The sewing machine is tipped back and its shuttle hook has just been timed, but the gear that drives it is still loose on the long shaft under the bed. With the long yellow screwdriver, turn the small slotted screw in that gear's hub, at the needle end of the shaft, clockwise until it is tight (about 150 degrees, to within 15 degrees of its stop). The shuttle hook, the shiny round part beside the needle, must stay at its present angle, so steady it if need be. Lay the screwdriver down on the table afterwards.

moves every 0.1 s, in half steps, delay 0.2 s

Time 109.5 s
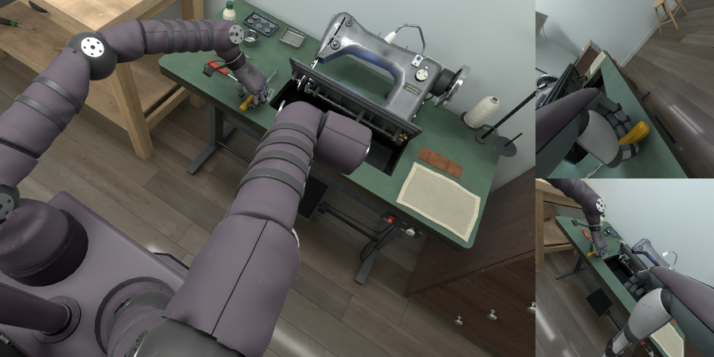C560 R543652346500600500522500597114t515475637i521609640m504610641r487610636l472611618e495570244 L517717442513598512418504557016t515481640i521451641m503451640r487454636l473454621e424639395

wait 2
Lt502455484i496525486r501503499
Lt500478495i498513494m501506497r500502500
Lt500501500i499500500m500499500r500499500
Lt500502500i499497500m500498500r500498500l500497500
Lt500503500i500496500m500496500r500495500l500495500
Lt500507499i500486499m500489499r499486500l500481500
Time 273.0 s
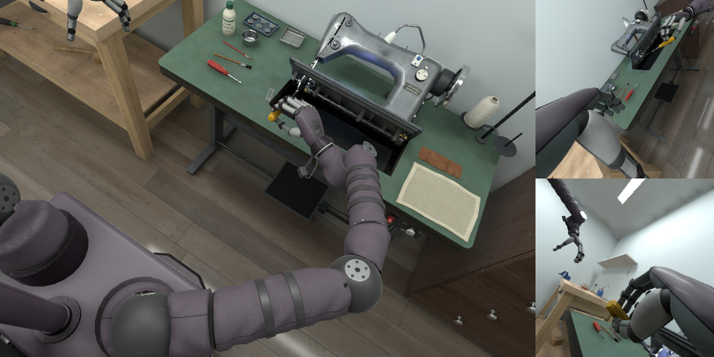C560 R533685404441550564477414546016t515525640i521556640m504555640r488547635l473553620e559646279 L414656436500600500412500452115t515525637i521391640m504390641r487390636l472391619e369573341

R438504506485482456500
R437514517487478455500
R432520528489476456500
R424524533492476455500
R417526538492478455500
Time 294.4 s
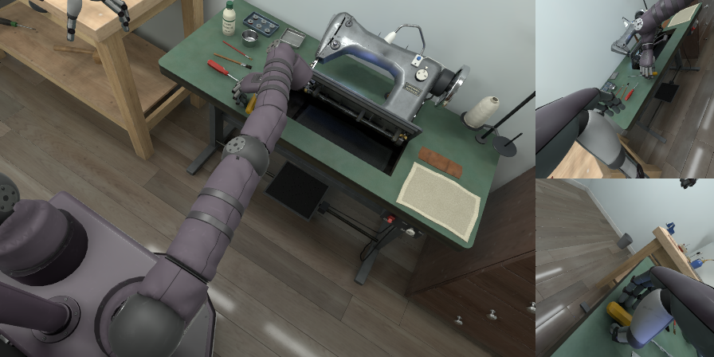C560 R517718439500599517405495530039t515515640i521569640m504569640r487569636l473572621e510648342 L414656436500600500412500452115t515525637i521391640m504390641r487390636l472391619e369573341

Rt500504500i500496500m500495500r500495500l500495500
Rt500504500i500496500m500495500r500495500l500495500
Rt500504500i500496500m500495500r500495500l500495500
Rt500504500i500496500m500495500r500495500l500495500
Rt500504500i500496500m500495500r500495500l500495500
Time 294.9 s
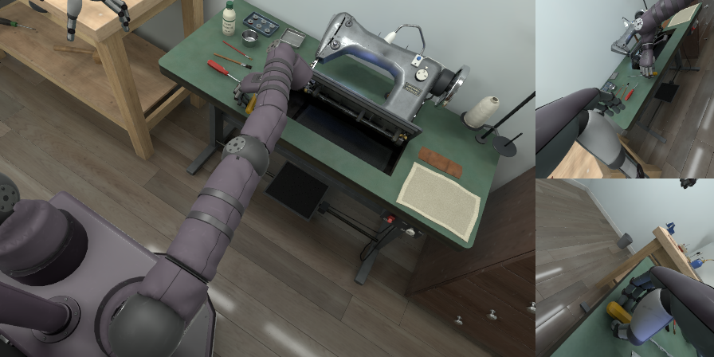C560 R517718439500599517405495530024t515521639i521561640m504560640r487560636l473563621e510648342 L414656436500600500412500452115t515525637i521391640m504390641r487390636l472391619e369573341

Rt501500500i500495500m501500500r500495500l500495500
Ri500495500r500495500l500495500
Rt501507499i499498499m500497499r500497500l500497500
Rt501521495i499493497m500493498
Rt503533490i499487494m500491497r501497499
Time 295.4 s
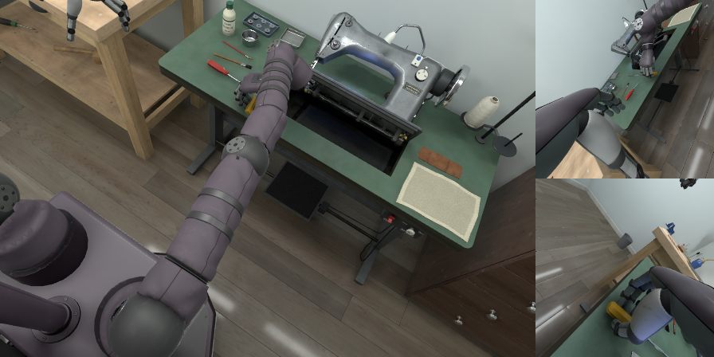C560 R517718439500599517405495529020t515521640i522556641m504558641r487554636l473555621e510648342 L414656436500600500412500452115t515525637i521391640m504390641r487390636l472391619e369573341

Rt502533489i499484493m500491496r501496498
Rt502533488i498482492m500489495l500499500
hold
hold
hold
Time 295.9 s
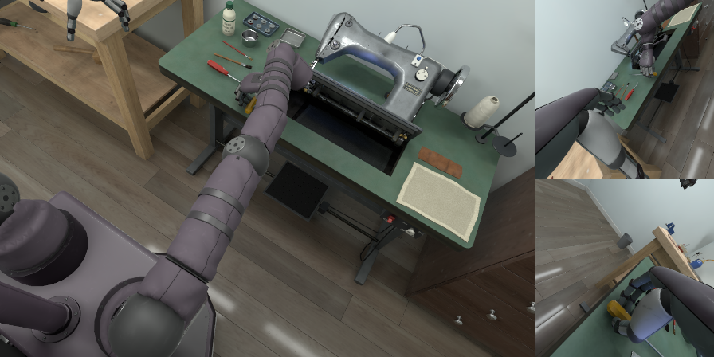C560 R517718439500599517405495529016t516525639i521557641m504556641r487553636l473554621e510648342 L414656436500600500412500452115t515525637i521391640m504390641r487390636l472391619e369573341

hold
R501500494
Rt501532489
hold
hold
hold
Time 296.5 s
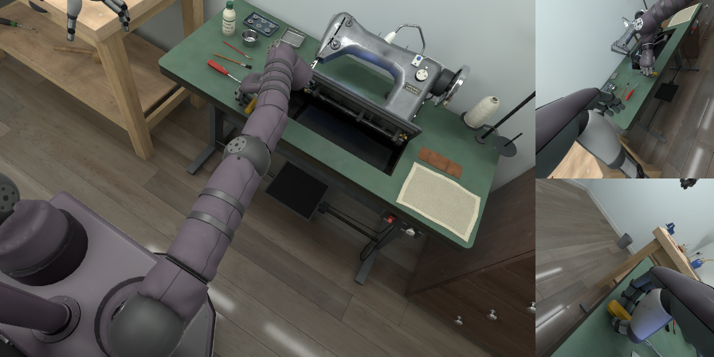C560 R517718439500599517405495529016t516526640i520557641m503556641r487552636l473553621e510648341 L414656436500600500412500452115t515525637i521391640m504390641r487390636l472391619e369573341

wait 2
R500492496t500532489
R500484496
R500470496
R500460496
R500456496
R500458496
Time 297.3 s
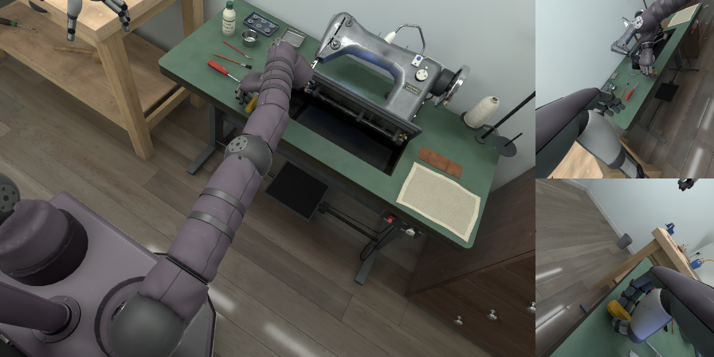C560 R517715438499599517405495530016t515526640i520557641m503556641r488552635l473553621e511647341 L414656436500600500412500452115t515525637i521391640m504390641r487390636l472391619e369573341

R497470496
hold
hold
Rt499532489m501488495r500498499
hold
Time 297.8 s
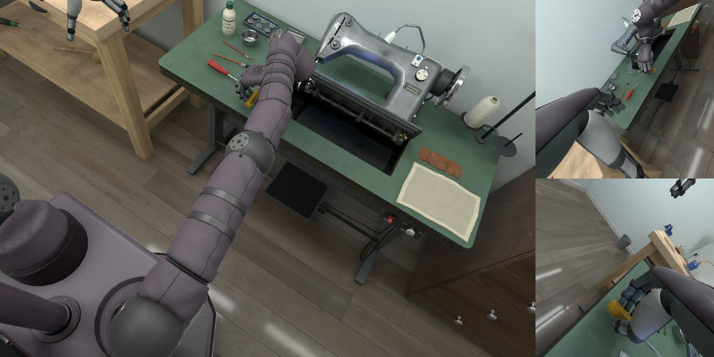C560 R517709439500599517405495530016t515526640i520557641m503556641r488552635l473553621e511643340 L414656436500600500412500452115t515525637i521391640m504390641r487390636l472391619e369573341

hold
R500498496
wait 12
Rm501487493
hold
hold
hold
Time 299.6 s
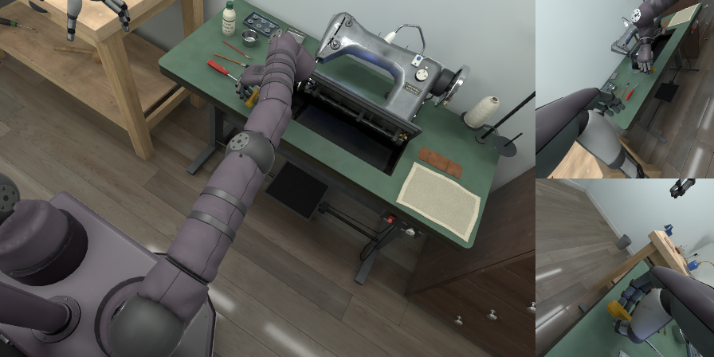C560 R517709438499599517405494530016t514525640i520557641m503556641r487553636l473553621e512643340 L414656436500600500412500452115t515525637i521391640m504390641r487390636l472391619e369573341

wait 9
Rt499531488r500498500
hold
hold
hold
hold
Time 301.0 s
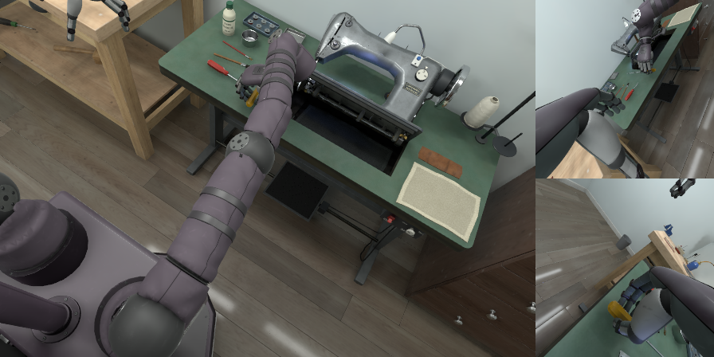C560 R517709438499599517405495530016t514525639i520557640m503556641r487553636l473553621e512643340 L414656436500600500412500452115t515525637i521391640m504390641r487390636l472391619e369573341

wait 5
Rt500531489r501496499
hold
hold
R491484486
R479466471502498505500
R462444447502498510500
